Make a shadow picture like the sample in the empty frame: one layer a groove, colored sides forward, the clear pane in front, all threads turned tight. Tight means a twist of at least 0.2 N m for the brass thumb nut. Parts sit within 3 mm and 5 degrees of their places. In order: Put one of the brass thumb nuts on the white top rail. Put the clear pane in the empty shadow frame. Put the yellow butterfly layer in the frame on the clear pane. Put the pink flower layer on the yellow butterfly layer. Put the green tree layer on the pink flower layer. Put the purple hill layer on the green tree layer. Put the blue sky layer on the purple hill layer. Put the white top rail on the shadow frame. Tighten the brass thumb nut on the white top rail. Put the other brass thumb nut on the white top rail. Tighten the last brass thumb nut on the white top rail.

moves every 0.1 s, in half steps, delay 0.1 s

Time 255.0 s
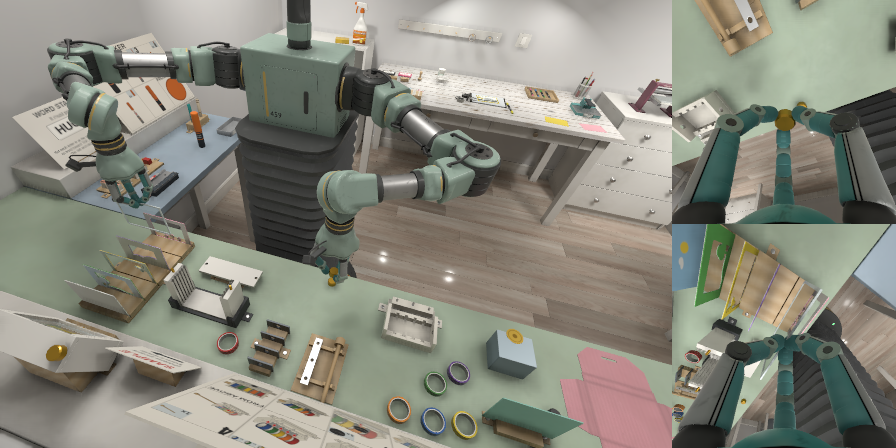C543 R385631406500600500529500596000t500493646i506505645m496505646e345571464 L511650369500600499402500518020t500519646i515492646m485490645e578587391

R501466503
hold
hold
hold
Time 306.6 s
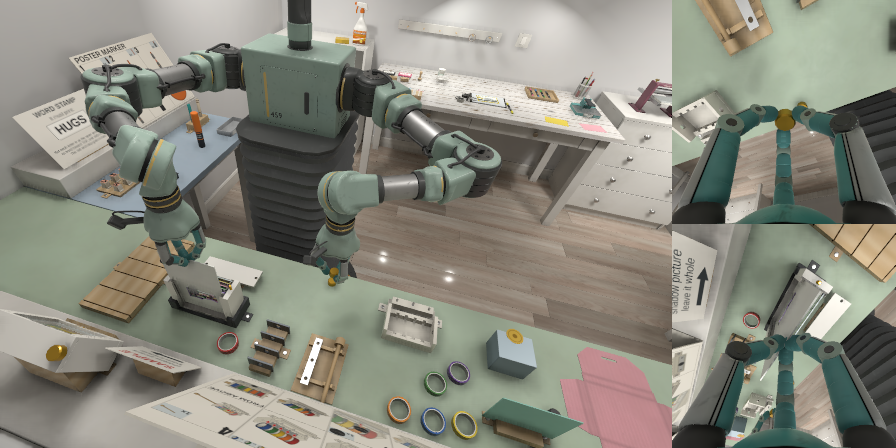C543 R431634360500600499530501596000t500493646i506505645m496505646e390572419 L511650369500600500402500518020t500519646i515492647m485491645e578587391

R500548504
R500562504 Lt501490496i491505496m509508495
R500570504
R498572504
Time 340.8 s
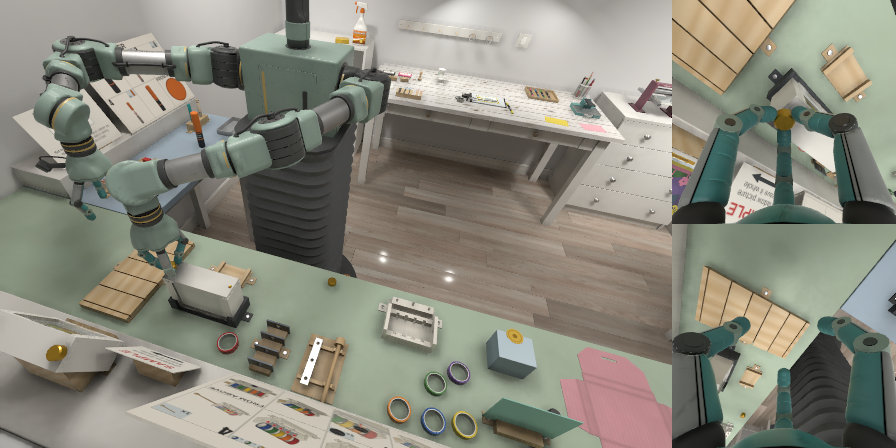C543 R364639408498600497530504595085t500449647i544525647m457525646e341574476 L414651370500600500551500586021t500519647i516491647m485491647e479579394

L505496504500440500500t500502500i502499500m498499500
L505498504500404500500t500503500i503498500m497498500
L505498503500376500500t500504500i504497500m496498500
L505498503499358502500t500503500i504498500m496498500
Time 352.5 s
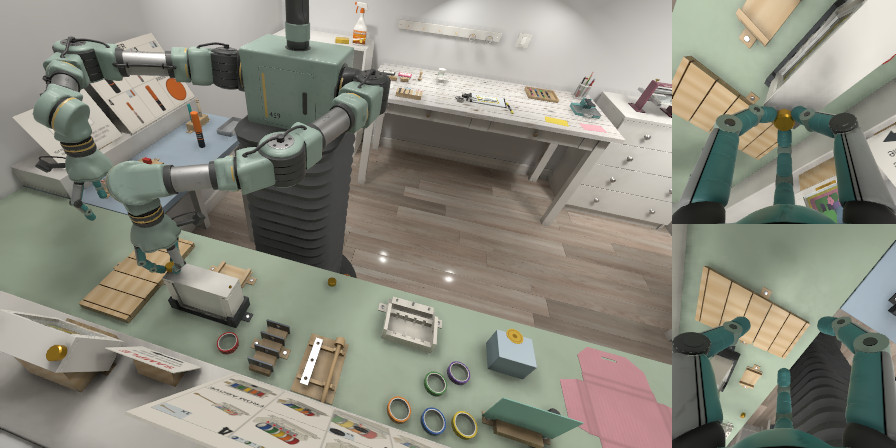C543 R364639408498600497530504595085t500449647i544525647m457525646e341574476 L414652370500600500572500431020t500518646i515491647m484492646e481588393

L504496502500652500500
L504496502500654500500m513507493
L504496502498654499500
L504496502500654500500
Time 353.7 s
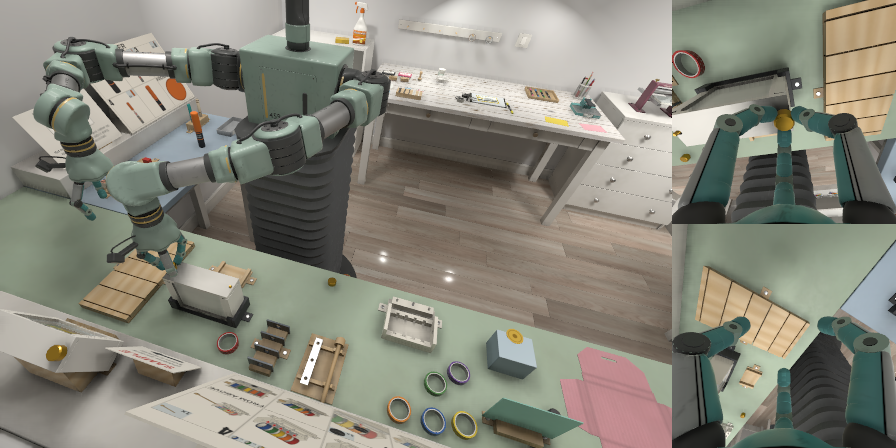C543 R364639408498600497530504595085t500449647i544525647m457525646e341574476 L414652370500600500401500516019t500518646i515491647m484492646e480582394

L504496502500652500500
L504496502500652500500
L505496503500652500500
L505496503500654500500
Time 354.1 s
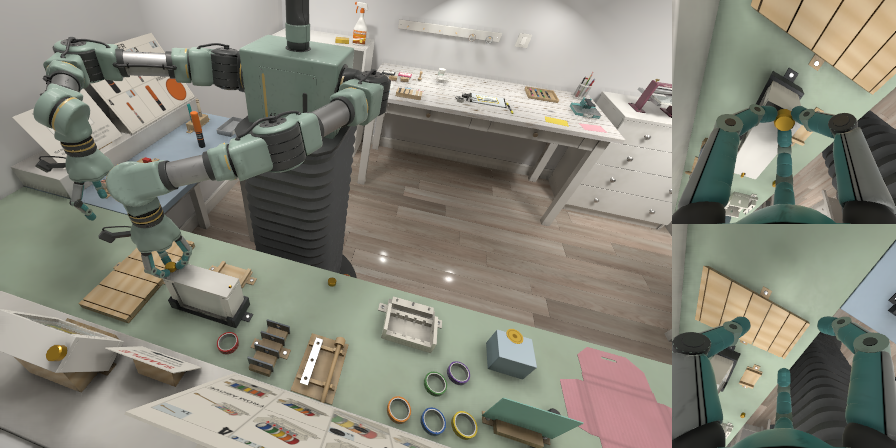C543 R364639408498600497530504595085t500449647i544525647m457525646e341574476 L414652370500600500447500585019t500518646i515491646m484492646e480581394

L505496504500654500500
L505496504500654500500
L505496503500646500500e491508505
L505496503500606500500
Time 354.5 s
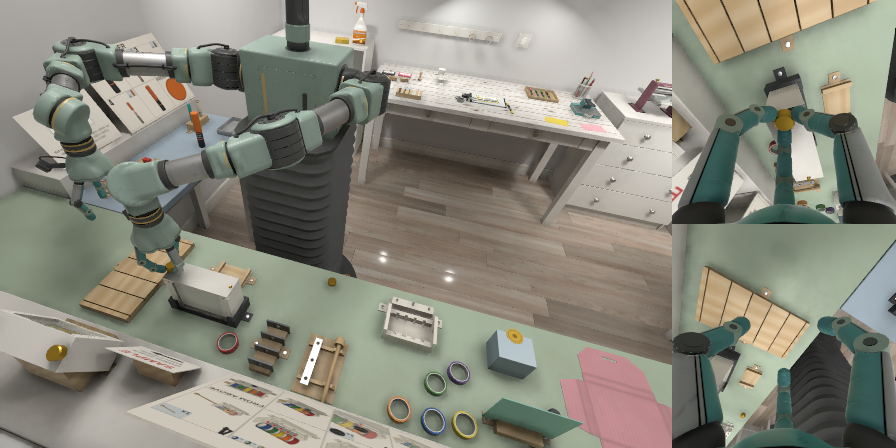C543 R364639408498600497530504595085t500449647i544525647m457525646e341574476 L414652370500600500528500596019t500518646i515491646m484492646e480580394

L504496502500560500500
hold
hold
hold
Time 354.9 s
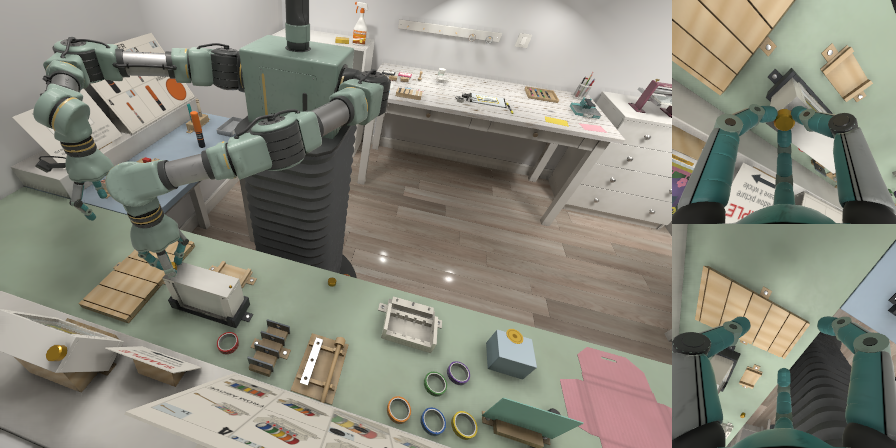C543 R364639408498600497530504595085t500449647i544525647m457525646e341574476 L414652370500600500552500585019t500518646i515491646m484492646e480580394

hold
L505496503499498502500t500495498i494506497m507503497
L505496503499492502500t500501500i499500500m501500500
L505496503499470502500t500502500i501499500m499499500
L505496504500440500500t500503500i502499500m497499500
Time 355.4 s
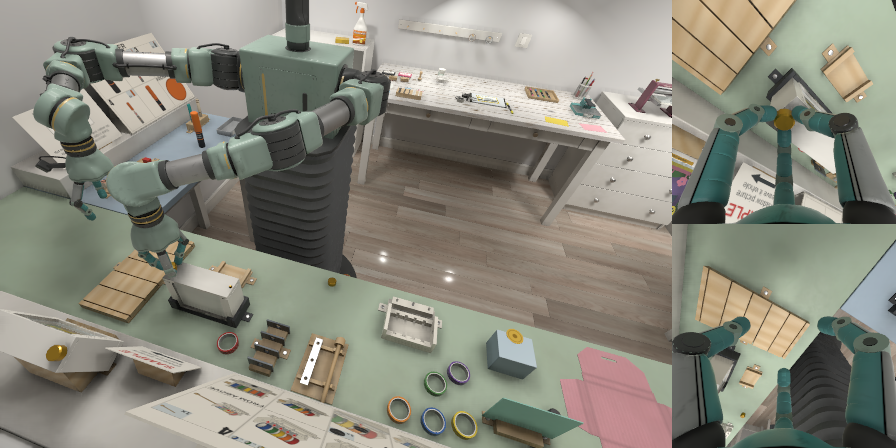C543 R364639408498600497530504595085t500449647i544525647m457525646e341574476 L414652370500600500548500588022t500520647i517491647m484491647e480580394

L505498504500404500500t500503500i503498500m496498500
L503498503500376500500t500503500i503498500
L504498502500358500500i503498500
L504498502500348500500m498499500
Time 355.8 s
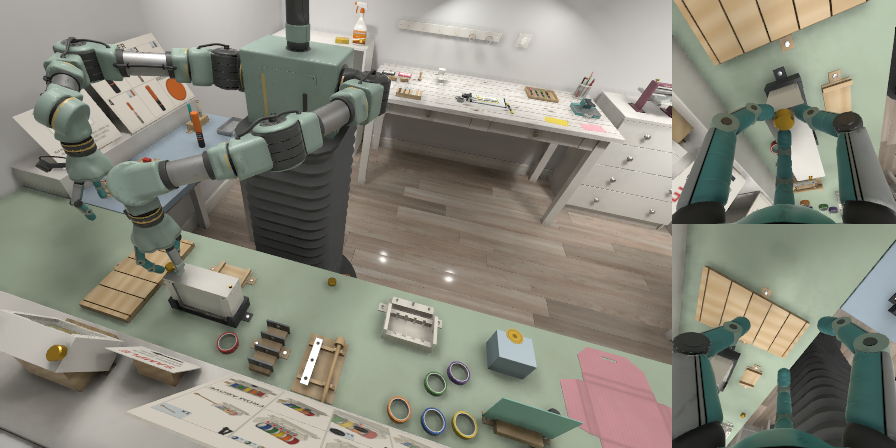C543 R364639408498600497530504595085t500449647i544525647m457525646e341574476 L414652370500600500490500599030t500523647i520489647m480489647e480581394

L505498504500346500500t500501500m499499500
L505496504500344500500m499499500
L505496504500344500500
L504496502499344502500
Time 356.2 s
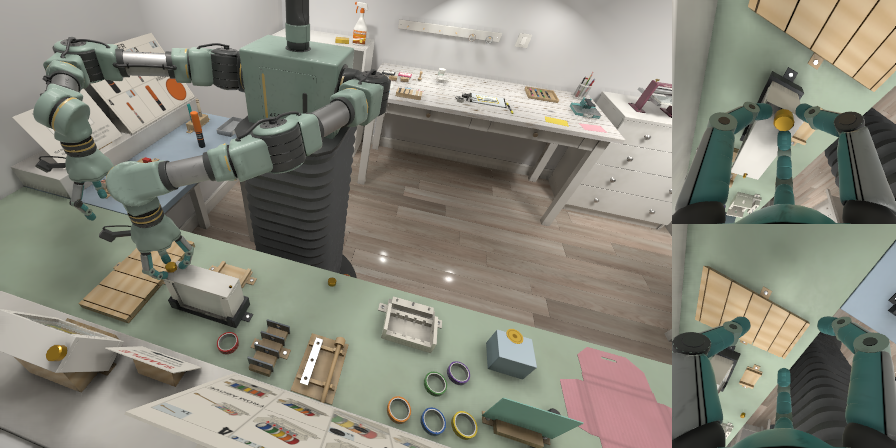C543 R364639408498600497530504595085t500449647i544525647m457525646e341574476 L414652370500600500418500557032t500524647i521488647m479488647e480582394

L504498502499344502500
L504498502499346502500
Re501502494 L505498503500346500500e494520504
L505496503500346500500
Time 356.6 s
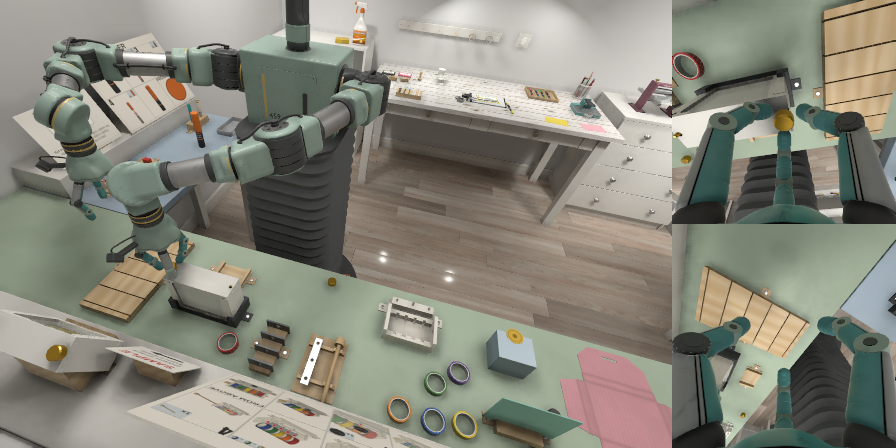C543 R364639408498600497530504595085t500449647i544525647m457525646e341575476 L414652370500600500403500476032t500524647i521488647m479488647e481583394

L505496504500344500500
L503498503500344500500
L503498503500344500500
L504498502500344500500
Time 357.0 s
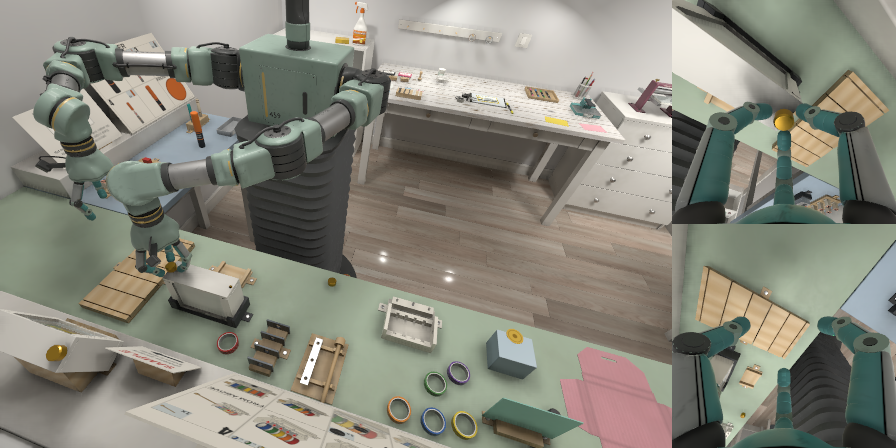C543 R364639408498600496530504595085t500449647i544525647m457525646e341575476 L414652370500600500455500411032t500524647i521488647m479488647e481585394

L504496502500344500500
L505496503499344502500
L505496504499346502500
L505498504500346500500e494526508
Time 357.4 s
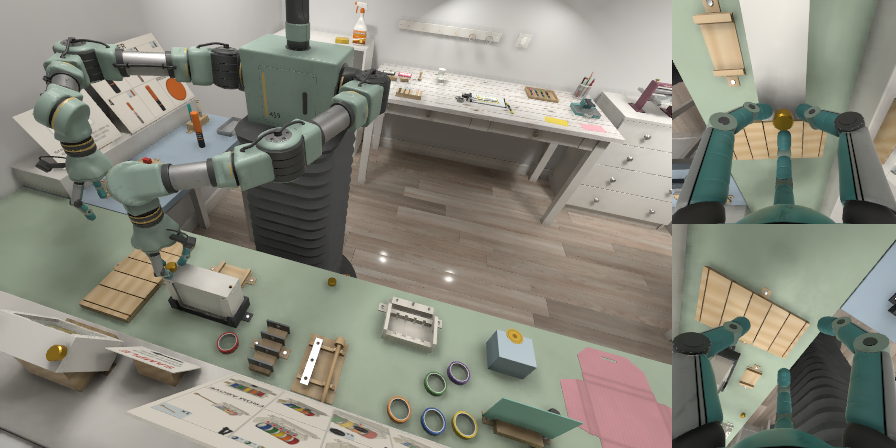C543 R364639408498600496530504595085t500449647i544525647m457525646e341575476 L414652370500600500539500408032t500524647i521488647m479488647e481587393

L504498502500346500500
L504498502500344500500
L504498502500344500500
L503496503499344502500
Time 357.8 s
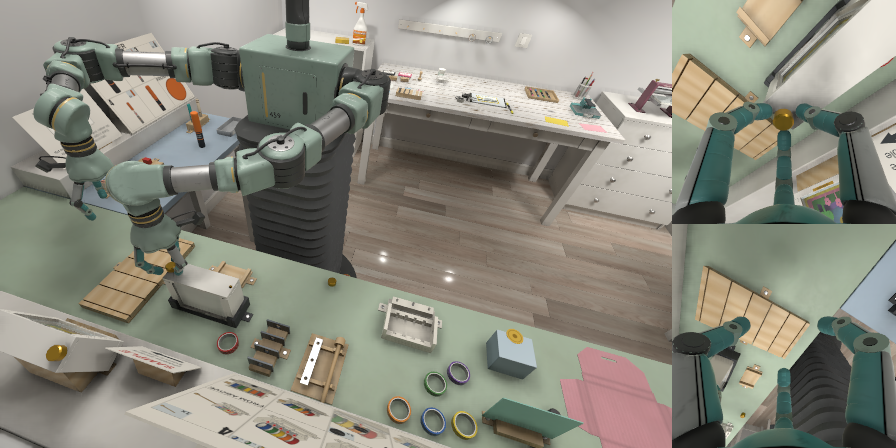C543 R364639408498600497530504595085t500449647i544525647m457525646e341575476 L414652370500600500595500469032t500524647i521488647m479488647e481591394

L505496504499344502500
L505498504499352502500
L505496503500392500500
hold
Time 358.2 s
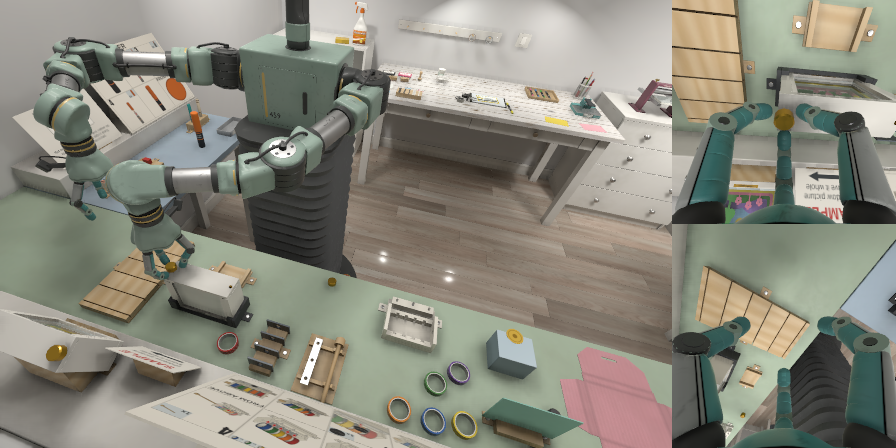C543 R364639408498600497530504595085t500449647i544525647m457525646e341575476 L414652370500600499588500547032t500524647i521488647m479488647e481593394

hold
hold
L504498502499498502500
hold
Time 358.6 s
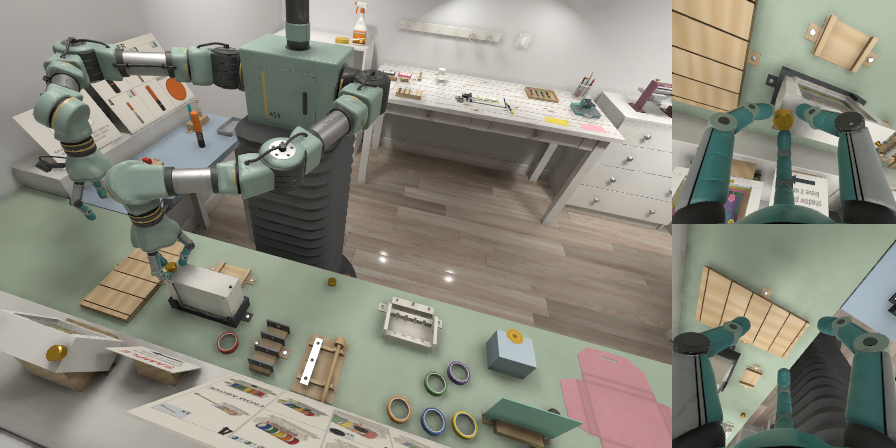C543 R364639408498600496530504595085t500449647i544525647m457525646e341575476 L414652370500600500583500556032t500524647i521488647m479488647e481593394

L504498502
hold
L503496503500504500500t500495500i495503500m505502500
L503496503500510500500
L503496503500528500500t500495500i495503500m505502500
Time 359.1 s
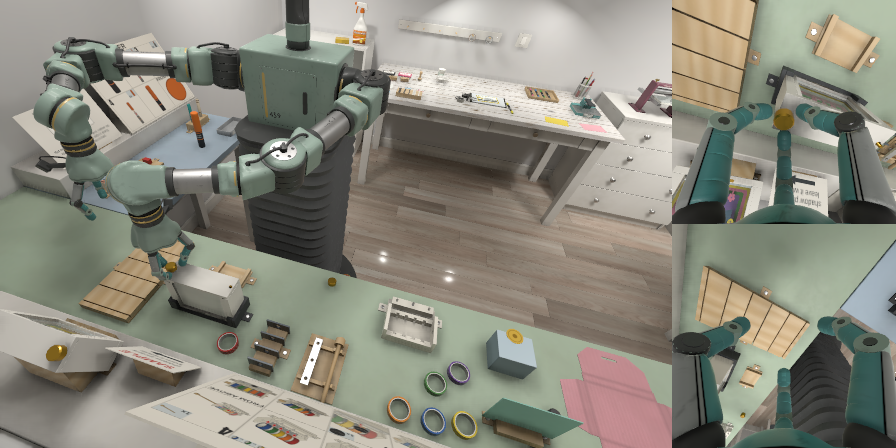C543 R364639408498600497530504595085t500449647i544525647m457525646e341575476 L414652370500600500583500555028t500522647i519489647m481489647e481593394

L503496503500554500500t500495500i494503499m505503500
L504496502500588500500t500499500i494503499m505503500
L504496502500618500500t500496498i495504497m505503497
L505498503500638500500t500490495i488508493m513507493
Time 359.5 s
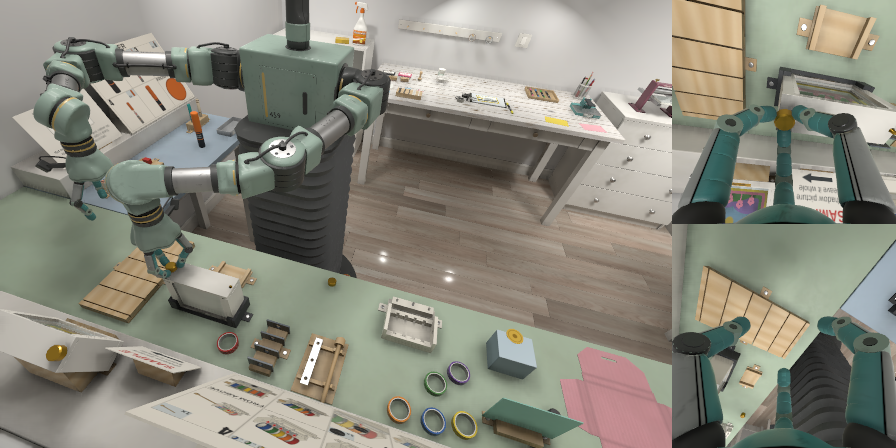C543 R364639408498600496530504595085t500449647i544525647m457525646e341575476 L414652370500600500597500526021t500520647i515490648m483491648e481592394

L505498503500648500500t500484492i481512488m519510488
L505496503500654500500t500483491i480513487m520511487
L504496502500654500500t500484492m520510488
L504496502500656500500i481513488
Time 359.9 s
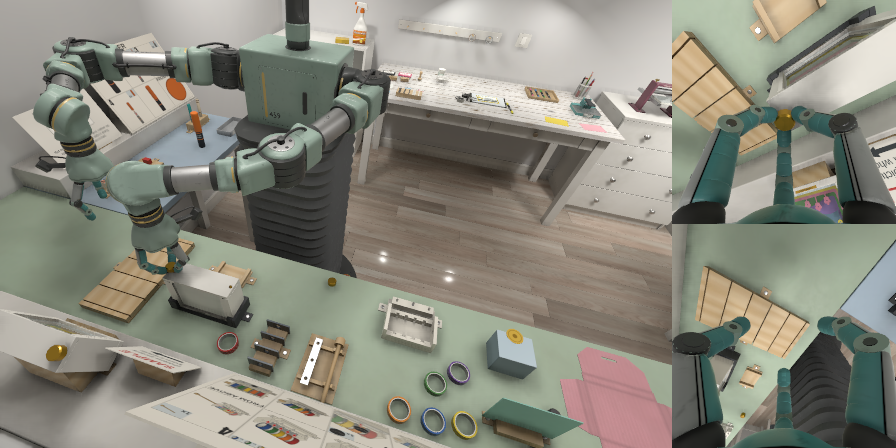C543 R364639408498600497530504595085t500449647i544525647m457525646e341575476 L414652370500600500585500448019t500518646i514491646m485491646e481589394

L504496502500654500500
L504496502500656500500
L504496502500654500500
L503496503500656500500e492496507
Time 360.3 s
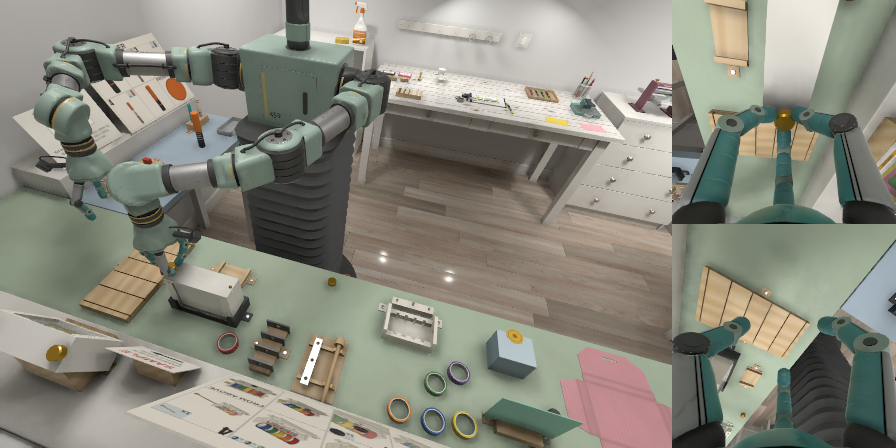C543 R364639408498600496530504595085t500449647i544525647m457525646e341575476 L414652370500600500516500401019t500518646i514491647m485491646e481586394

Re502494496 L503496503499656502500
L503496503499656502500
L504496502499654502500
L504496502500642500500
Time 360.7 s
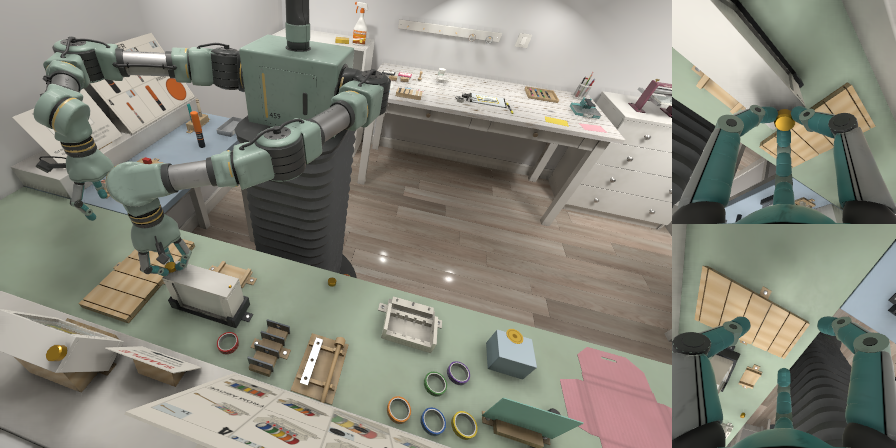C543 R364639408498600497530504595085t500449647i544525647m457525646e341574476 L414652370500600500436500423019t500518646i514491647m485491646e481585394

L503496503500618500500
L503496503500596500500
L505496504500584500500i482514488
L503496503499578502500
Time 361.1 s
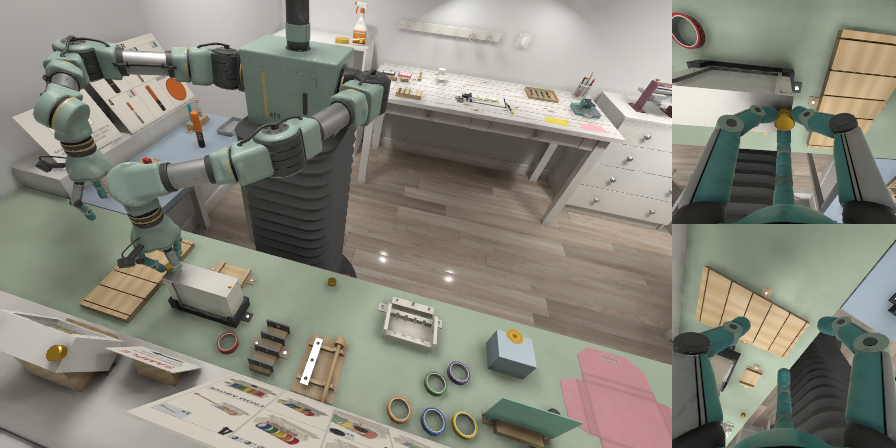C543 R364639408498600496530504595085t500449647i544525647m457525646e341574476 L414652370500600500402500478019t500518646i514491647m485491646e480583394

L503496503499576502500
L504496502500568500500
L503496503500552500500
L503496503500538500500
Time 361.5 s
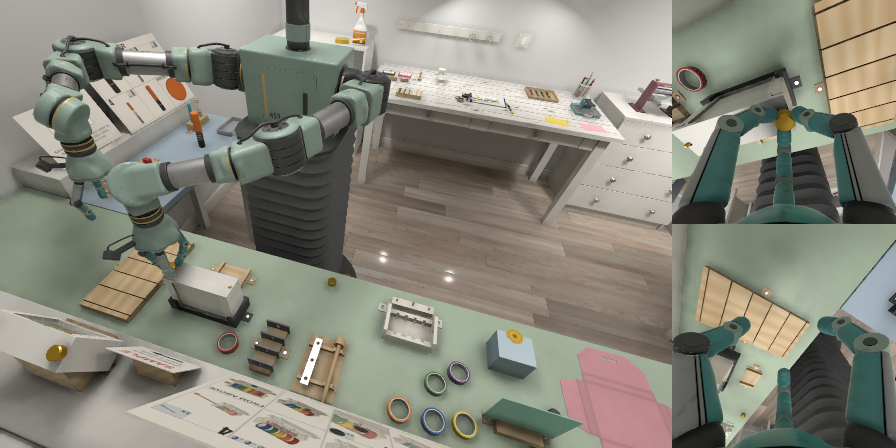C543 R364639408498600497530504595085t500449647i544525647m457525646e341574476 L414652370500600500402500519019t500518646i514491646m484492646e480583394

L505496504500530500500
L505496503500494500500
Li483516488
hold
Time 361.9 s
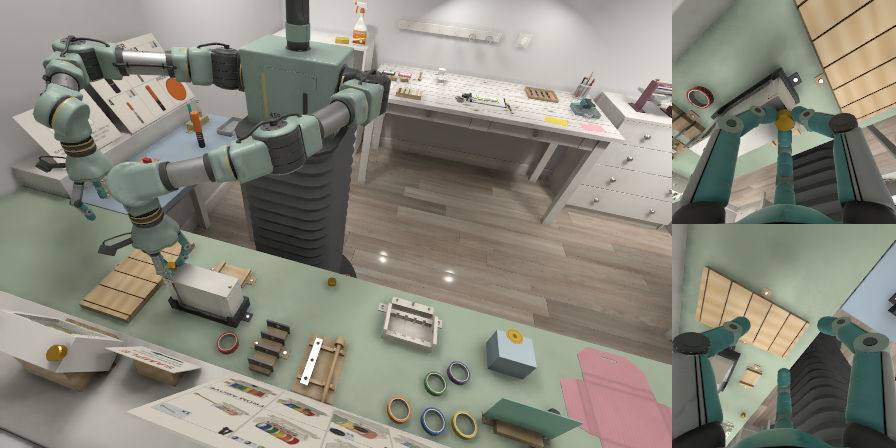C543 R364639408498600497530504595085t500449647i544525647m457525646e341574476 L414652370500600500404500529019t500518646i514491646m484492646e480582394

hold
hold
L503496503500498500500t500490495i488510493m513507493
L503496503500492500500t500498499i497502499m503502499
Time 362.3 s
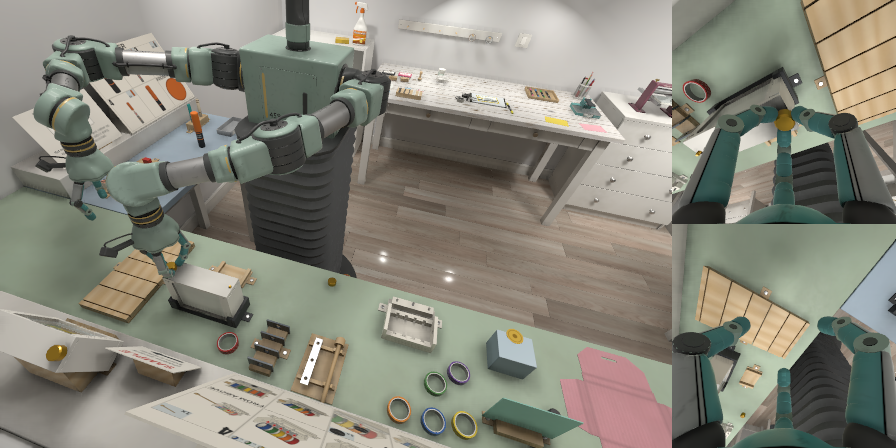C543 R364639408498600497530504595085t500449647i544525647m457525646e341574476 L414652370500600500403500524019t500518646i514492646m485491646e480582394

L503496503499470502500t500501500i501499500m499500500
L503496503499448502500t500502500i502499500m498499500
L504496502500442500500t500503500i503499500m497499500
L504496502500452500500t500505500i506497500m495498500
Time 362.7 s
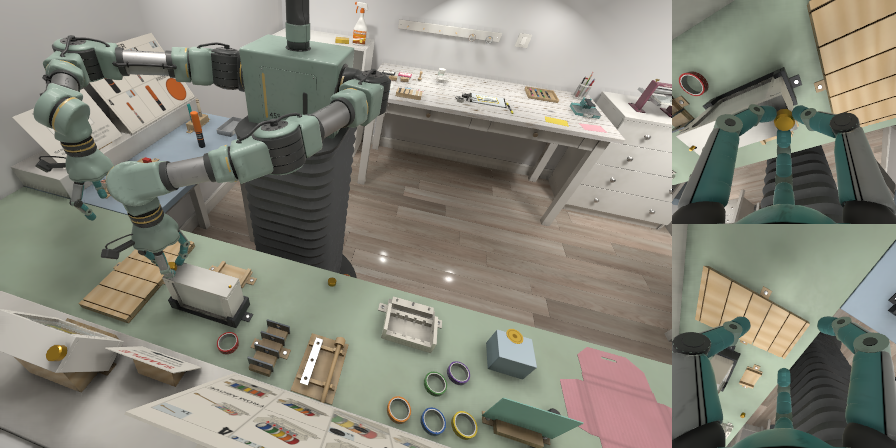C543 R364639408498600496530504595085t500449647i544525647m457525646e341574476 L414652370500600500400500507024t500520646i516490647m483490647e480583394

L505498504500470500500t500506500i507496499m493497499
L505498504i506497500m495497500
Li503498500
hold
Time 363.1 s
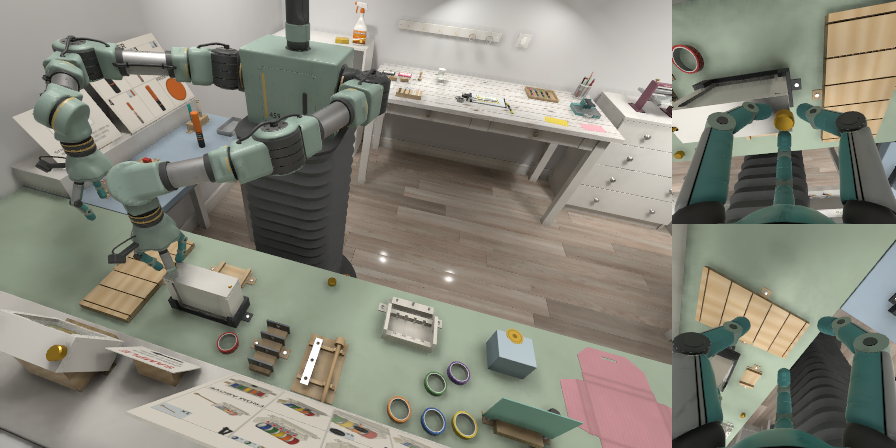C543 R364639408498600497530504595085t500449647i544525647m457525646e341574476 L414652370500600500401500490037t500526646i523487647m477487646e480583394

hold
Lt500496500i496502500m504502500
Li496503500
L505496503t500496500i495503500m505502500
Lt500496500i495503500m505502500
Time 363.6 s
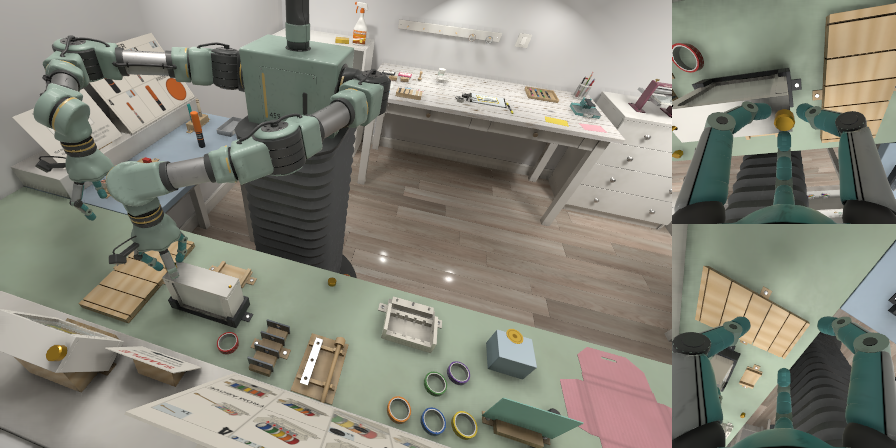C543 R364639408498600497530504595085t500449647i544525647m457525646e341574476 L414652370500600500401500489031t500523646i520488647m479488647e480583394

Lt500496500i495503500m505502500
Lt500496500i495503500m504503500
Lt500496500i495503500m504503500
Lt500497498i494503497m505503497
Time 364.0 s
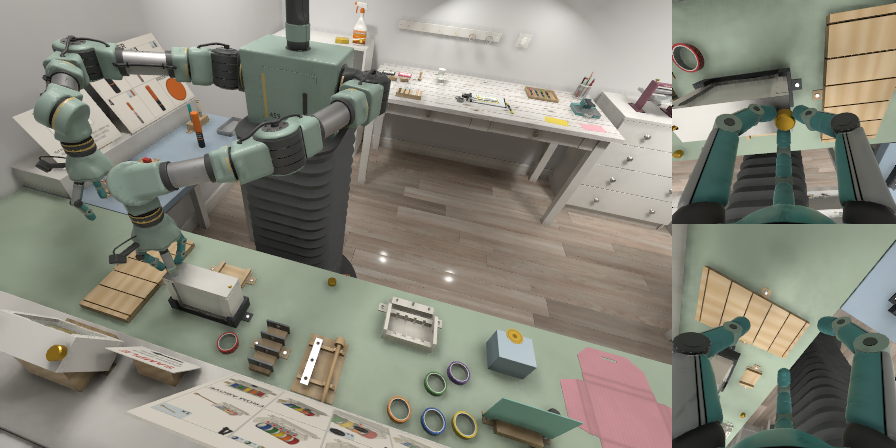C543 R364639408498600496530504595085t500449647i544525647m457525646e341574476 L414652370500600500401500489022t500520647i515491648m483490647e480583394

Lt500487494i483510490m517510490
Lt500479488i474515480m527515481
Lt500476487i471517478m529517479
Lt500477487
hold
hold
Li473517480
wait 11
L503494503
hold
hold
L503494503500506500500
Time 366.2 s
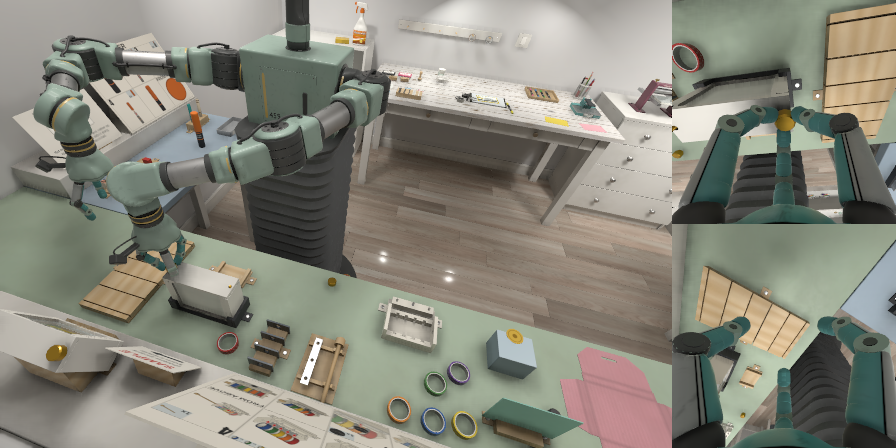C543 R364639408498600497530504595085t500449647i544525647m457525646e341574476 L414652370500600500401500489018t500518646i514492646m485491646e480583394

L503494503500512500500
L503494503500520500500
L502494505500526500500
L502494505499530502500i474518480
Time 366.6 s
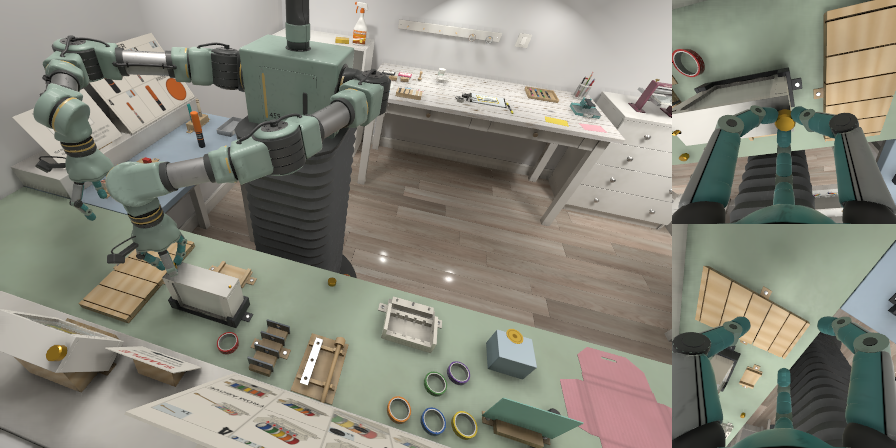C543 R364639408498600497530504595085t500449647i544525647m457525646e341574476 L414652370500600500400500498018t500518645i513491646m484492646e480583394

L503494503499532502500
L505494504500532500500
L505494504500532500500
L503494503500532500500i476519480m531513479
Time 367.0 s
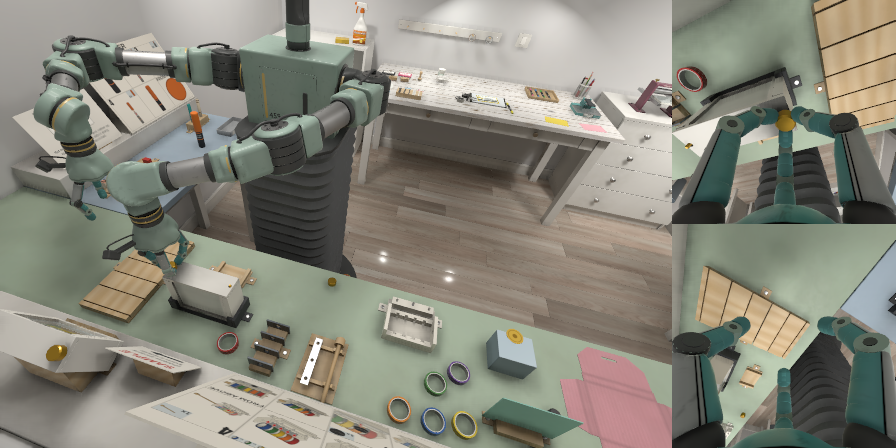C543 R364639408498600497530504595085t500449647i544525647m457525646e341574476 L414652370500600500401500515018t500518646i512491646m483493646e480582394

L503494503500532500500
L503494503500526500500
L503494503500520500500i477521481
L503494503499514502500
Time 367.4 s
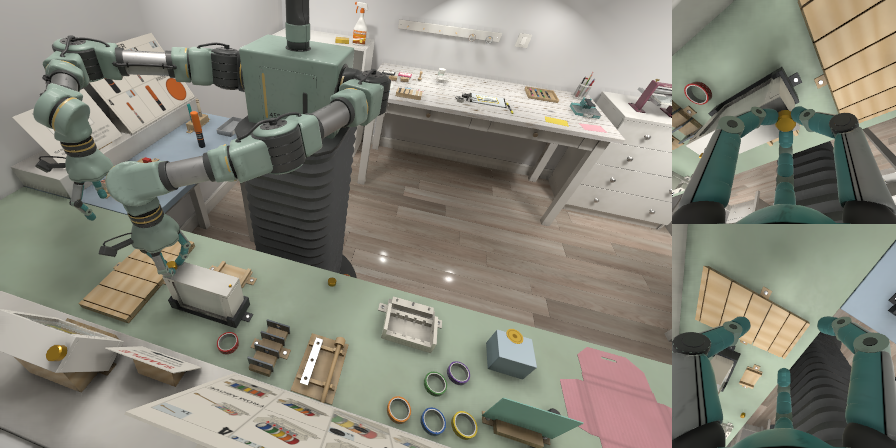C543 R364639408498600497530504595085t500449647i544525647m457525646e341574476 L414652370500600500404500529018t500518645i512491646m483493646e480582394

L503494503499512502500
L505494504499512502500m532512479
L503494503500512500500
L503494503500512500500t499478488i478522481m533511479
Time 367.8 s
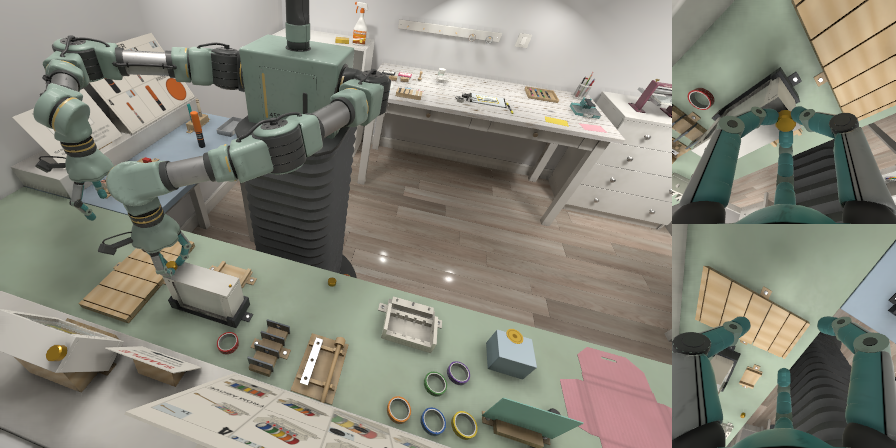C543 R364639408498600497530504595085t500449647i544525647m457525646e341574476 L414652370500600500406500535018t500518645i512491646m483493646e480582394

L503494503500512500500
L503494503500512500500
L503494503500512500500
L503494503499512502500
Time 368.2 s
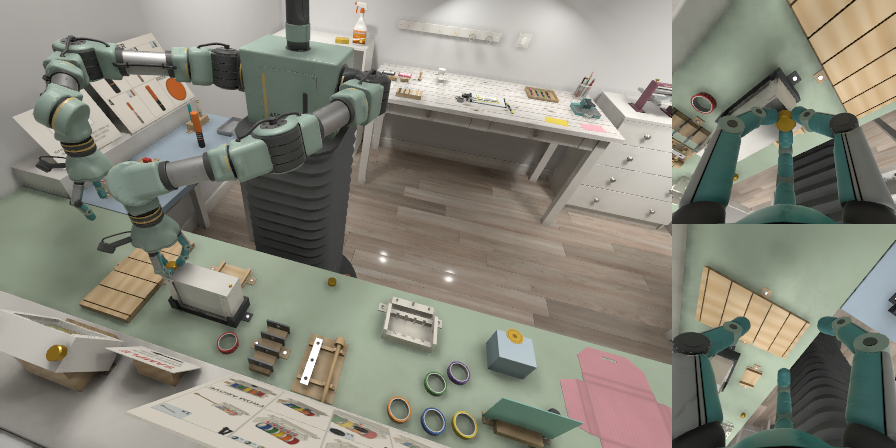C543 R364639408498600497530504595085t500449647i544525647m457525646e341574476 L414652370500600500409500540018t500518646i512491646m483493646e480582394

L503494503499512502500t499478487i479523480m533510478
L505496504500496500500
hold
Lt499478488m534510478
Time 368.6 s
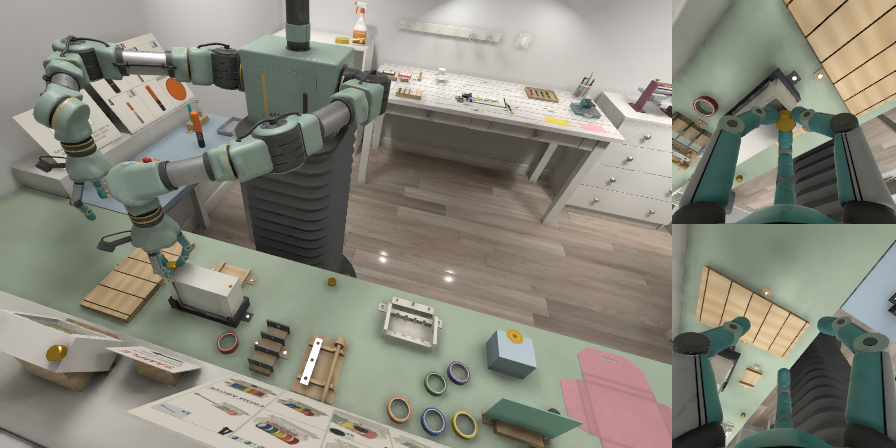C543 R364639408498600497530504595085t500449647i544525647m457525646e341574476 L414652370500600500409500541018t500518645i512491646m483492646e480582394

hold
hold
L504496502500506500500
L504496502500510500500
L504496502500514500500
